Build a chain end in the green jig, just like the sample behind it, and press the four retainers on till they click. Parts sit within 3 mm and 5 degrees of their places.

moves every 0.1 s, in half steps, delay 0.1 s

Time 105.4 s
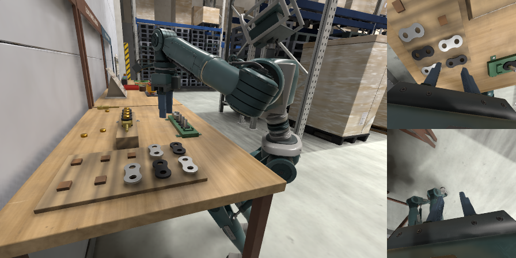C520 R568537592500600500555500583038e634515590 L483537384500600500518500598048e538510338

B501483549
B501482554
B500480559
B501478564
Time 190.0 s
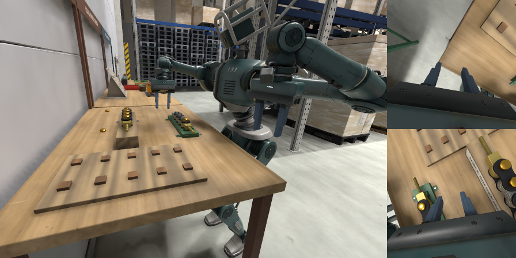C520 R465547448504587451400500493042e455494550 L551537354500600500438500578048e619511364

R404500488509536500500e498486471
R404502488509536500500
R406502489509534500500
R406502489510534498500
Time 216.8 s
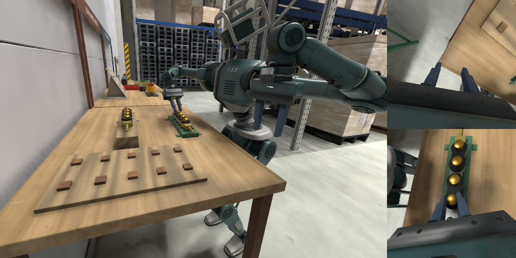C520 R483559488536581453420500440025e474507588 L551537354500600500438500578048e619511364

R500506500500500500511
hold
hold
hold
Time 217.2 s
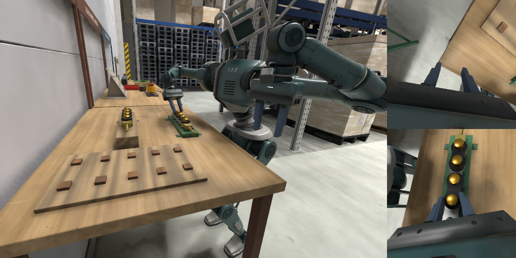C520 R483560488536581453420500440036e474507588 L551537354500600500438500578048e619511364

R500488500
R500472500
R500468500505500504464
R500478500513500510500
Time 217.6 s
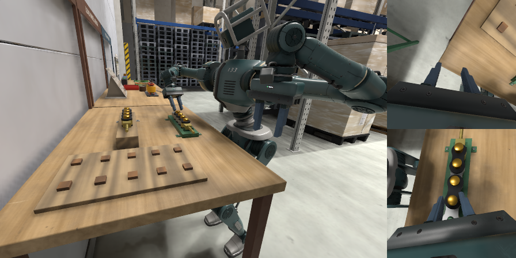C520 R483555488535582454420500440031e474506588 L551537354500600500438500578048e619511364

R500488500520500514500
R500498500525500518500
R500504500527500522500
R499506502527500522500e471458449
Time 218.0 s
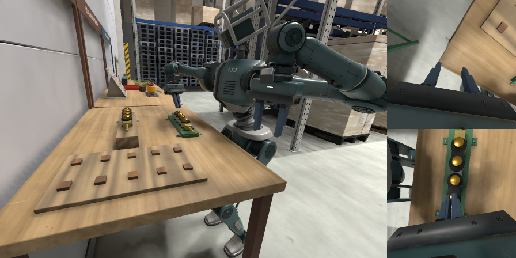C520 R483554488525591468420500440000e470501582 L551537354500600500438500578048e619511364

R497506501526502521500
R498506504526502521500
R498506504526500519500
R499506502523500517500
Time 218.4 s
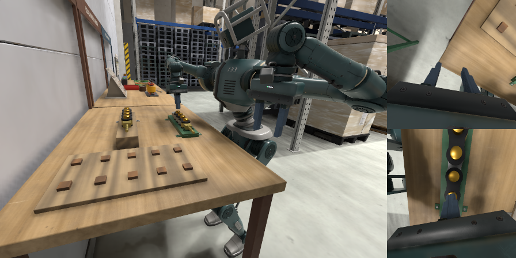C520 R483556489508599490420500440000e462491567 L551537354500600500438500578048e619511364

R499504502517500515500
R499502502513500510500
R499502502508500506500
hold
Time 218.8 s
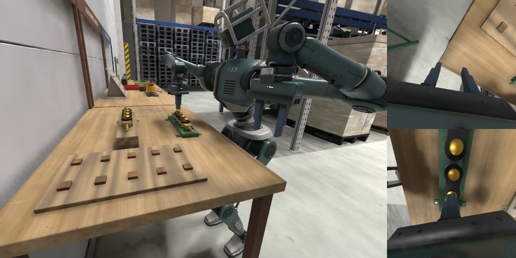C520 R482556489500600500420500440000e460487559 L551537354500600500438500578048e619511364

hold
hold
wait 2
R500508500498498499500
R499516502499498497500
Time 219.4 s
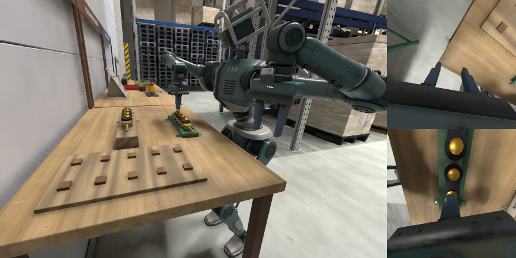C520 R482557489500600500420500440000e460487560 L551537354500600500438500578048e619511364

R499512502
hold
R500502500
hold
R500504500
R500508500
R500514500
R500520500
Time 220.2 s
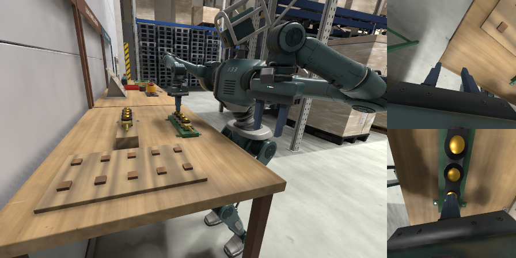C520 R482558489500600500420500439000e460488560 L551537354500600500438500578048e619511364

R500526500
R499532502
R499536502e496508494
hold
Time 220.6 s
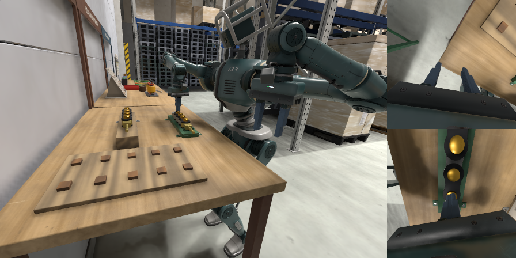C520 R482559489500600499420500439000e459489560 L551537354500600500438500578048e619511364

hold
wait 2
R499532502
R499526502
R499520502
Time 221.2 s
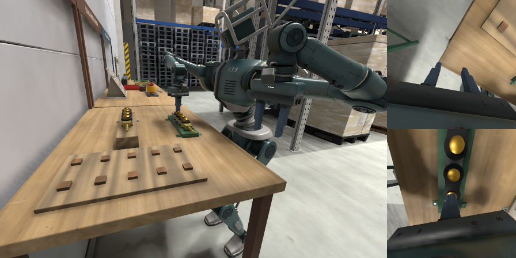C520 R482559489500600500420500439000e460488560 L551537354500600500438500578048e619511364

R499514502
R500508500
R500502500
hold
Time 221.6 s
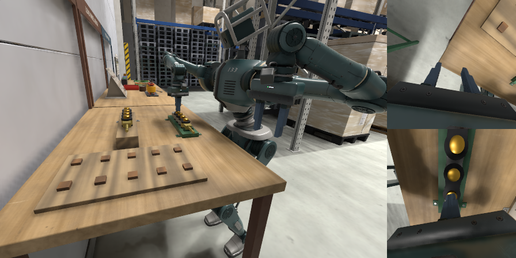C520 R482559489501600500420500439000e460488560 L551537354500600500438500578048e619511364

hold
R504492491
R507482479
R513486462499500502500
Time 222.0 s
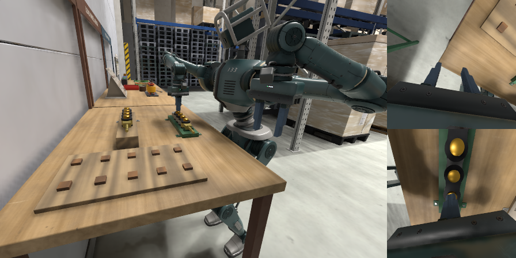C520 R483557488501600500420501439000e460487559 L551537354500600500438500578048e619511364

R518496451
R516502457
R510506469
R505512485
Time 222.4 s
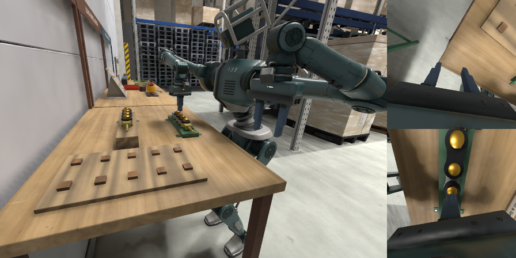C520 R486557478500600500420500439000e457484546 L551537354500600500438500578048e619511364

R503514495
R501510498
R500504500
hold
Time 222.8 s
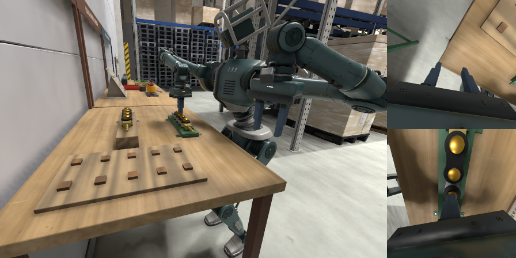C520 R486558478500600500420500439000e457485545 L551537354500600500438500578048e619511364

hold
R500508500
R500514500
R500520500e498502495
R499526502
R499532502
R499538502
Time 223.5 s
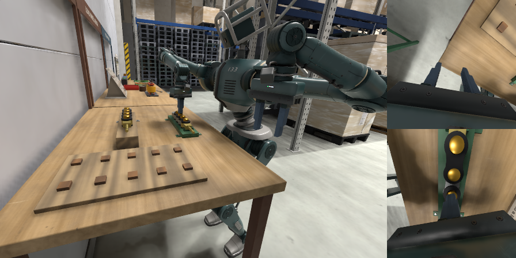C520 R486559478499600499420499439000e457485544 L551537354500600500438500578048e619511364

hold
hold
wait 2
R500530500
R500524500
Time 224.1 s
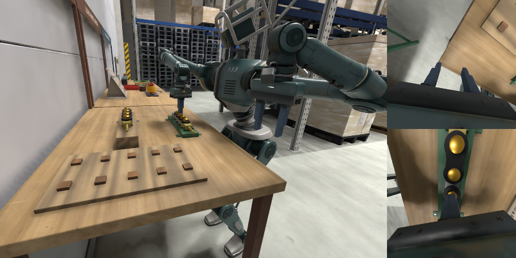C520 R486559478499600499420499439000e457485544 L551537354500600500438500578048e619511364

R500520500
R500514500
R500508500
R500502500
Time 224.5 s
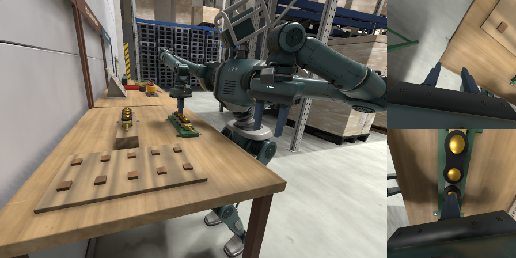C520 R486559478500600500420500439000e457485544 L551537354500600500438500578048e619511364

hold
hold
R502490490
R508482477500502500500
R514486460
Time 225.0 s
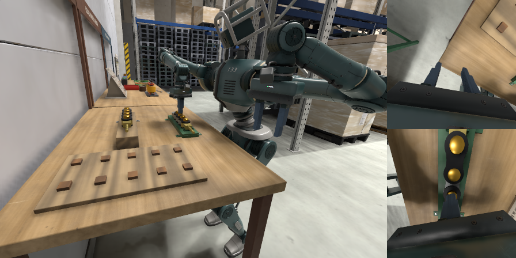C520 R487557476500600500420500440000e457484542 L551537354500600500438500578048e619511364

R516496450
R516502457
R512506470
R507512485e503498479
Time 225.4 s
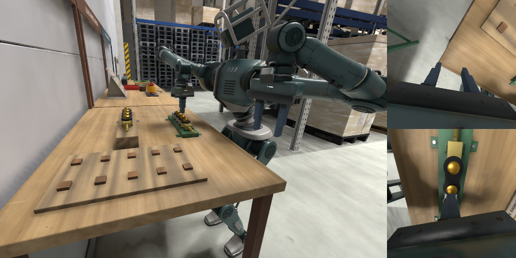C520 R489556468500600500420500440000e457483533 L551537353500600500438500578048e619511364

R503516495
hold
R498504499
hold
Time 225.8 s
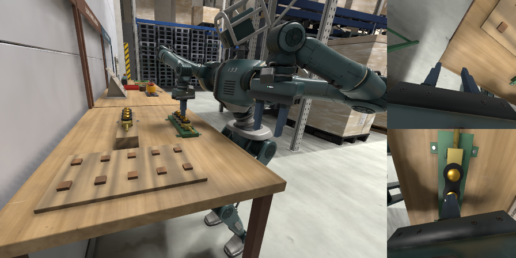C520 R490558465500600500420500440000e457483530 L551537354500600500438500578048e619511364

hold
R500508500
R500514500
R498520499
R498526499
R497532501
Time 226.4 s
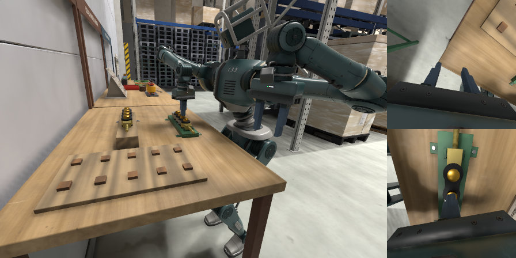C520 R490559465500600500420499440000e457483530 L551537354500600500438500578048e619511364

R497536501
hold
hold
hold
hold
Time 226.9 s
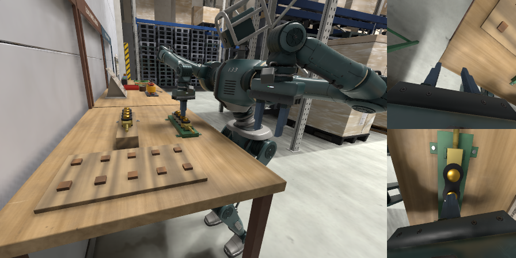C520 R490559465499600499420499440000e457483530 L551537354500600500438500578048e619511364

R497530501
R497524501
R498518499
R498512499
R498506499
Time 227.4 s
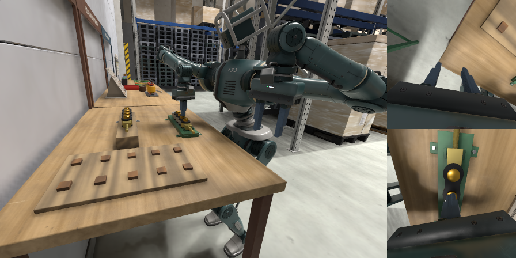C520 R490559465500600500420500440000e457483530 L551537354500600500438500578048e619511364

R498502499
hold
R498500499
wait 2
R504490491
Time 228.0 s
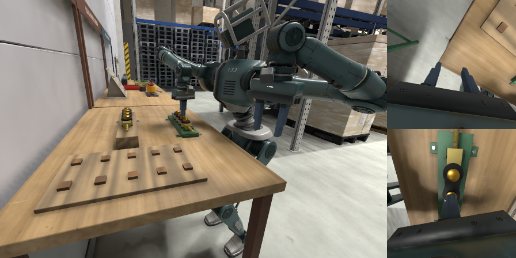C520 R490559465500600500420500440000e457483530 L551537354500600500438500578048e619511364

R509482480
R515486463
R518496451
R518504457
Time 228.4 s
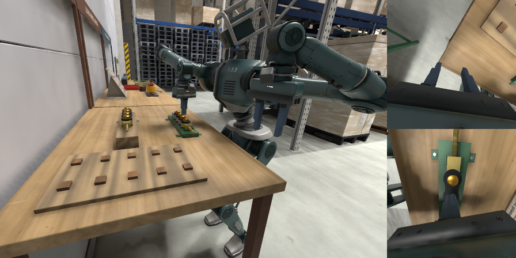C520 R492556459500600500420500440000e458482522 L551537354500600500438500578048e619511364

R512506470
R505510485
R503514495
R501512498e503496495
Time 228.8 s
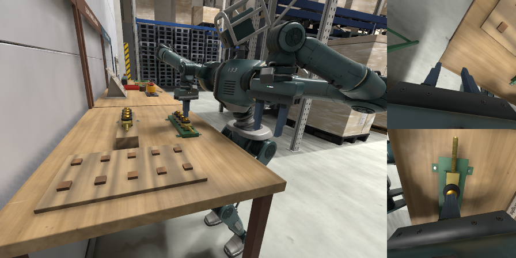C520 R494557454500600500420500440000e459483517 L551537354500600500438500578048e619511364

Re500496500
hold
hold
hold
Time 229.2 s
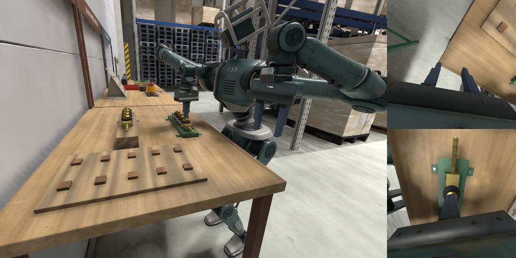C520 R495558454500600500420500440000e459482517 L551537354500600500438500578048e619511364

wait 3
R500504500
hold
hold
R500510500
R500516500
R499520502
R499526502
R499532502
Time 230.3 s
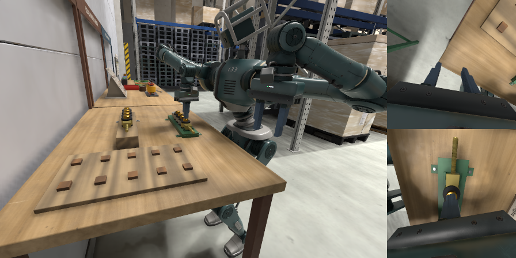C520 R495559454499600499420499440000e459483517 L551537354500600500438500578048e619511364

R499538502
hold
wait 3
R499532502
R499526502
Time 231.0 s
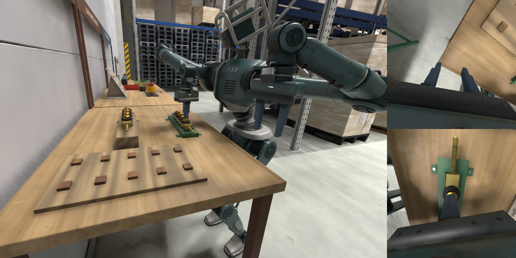C520 R495559454499600499420499440000e459483517 L551537354500600500438500578048e619511364

R499520502
R500514500
R500508500
R500504500
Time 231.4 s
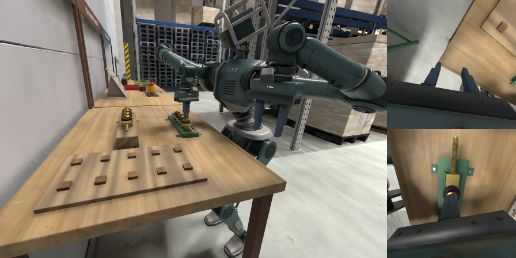C520 R495559454500600500420500440000e459483516 L551537354500600500438500578048e619511364

R500502500
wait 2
R500486500
R499466502500498500540
R498442504500498500540
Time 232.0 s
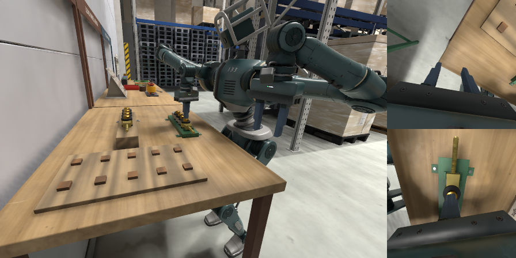C520 R495557454500600500420500440000e459481518 L551537354500600500438500578048e619511364

R496428509500500500540
R487428529500500500540e508466550
R475434548500500500540
R471446557500500500540
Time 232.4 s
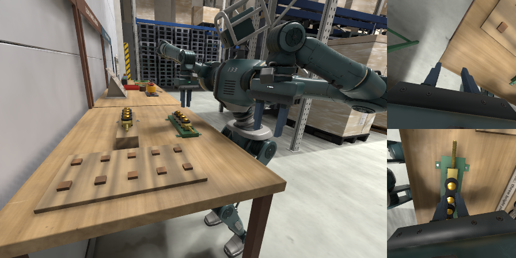C520 R492542458500600500420500440029e461475528 L551537353500600500438500578048e619511364

R471460553500500500532
R478472538
R486482525
R494492513
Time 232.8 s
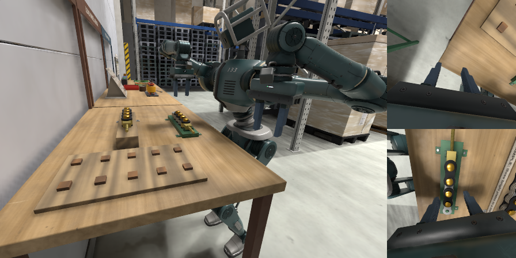C520 R487533468500600499420499440065e461475540 L551537354500600500438500578048e619511364

hold
hold
hold
hold
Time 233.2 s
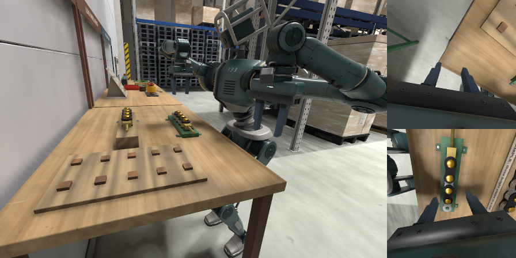C520 R487533469500600500420500440066e461475540 L551537354500600500438500578048e619511364

hold
hold
hold
hold
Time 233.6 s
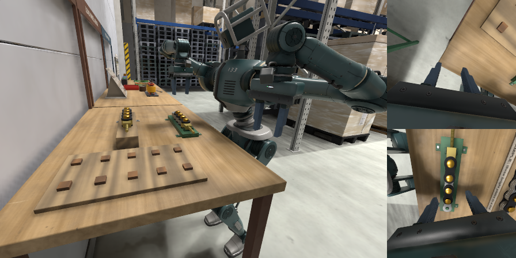C520 R486533469500600500420500440066e461475540 L551537354500600500438500578048e619511364

hold
hold
hold
hold
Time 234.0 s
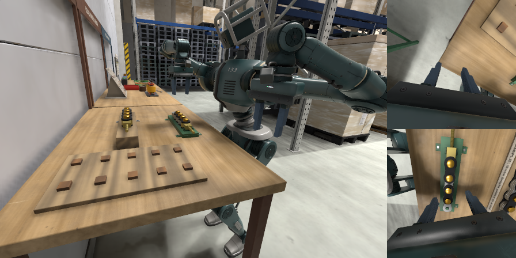C520 R486533469500600500420500440066e461475540 L551537354500600500438500578048e619511364

done
